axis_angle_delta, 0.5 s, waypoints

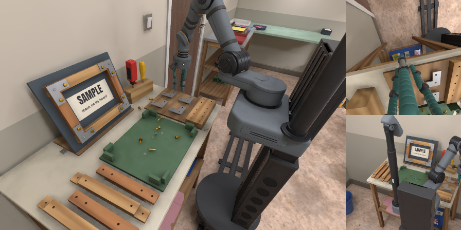R 510 -175 19, 0 0 -100, -86 -51 0, 41. Base. Camera 125 755 582, 32 -72 -62, -89 -45 7

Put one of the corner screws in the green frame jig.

position: 0.1 0.0 -1.5; rotation: -0.02 -0.01 -1.00 1.4
